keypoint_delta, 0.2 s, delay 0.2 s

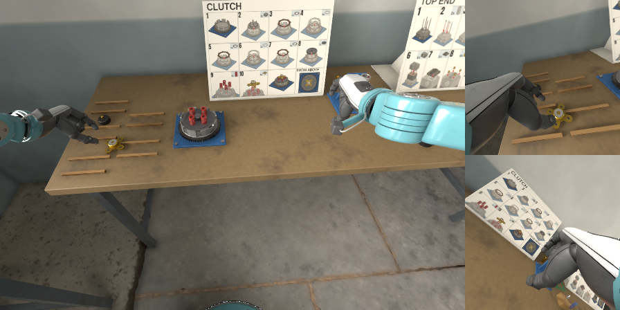R 261 360 438, 2 89 45, -1 -45 89, 39, tips 15 9 125, 15 84 125, 6 43 74. L -382 433 411, 46 87 17, 34 0 -94, 23, tips 15 -20 124, 15 -74 125, 7 -43 74. Base. Camera 1303, 0 79 61, 100 0 0

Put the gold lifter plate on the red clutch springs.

R500500500500502496500498504t500500500i500500500m500500499 L517533509498501501501501492t500500500i500500500m500500500 B500500500
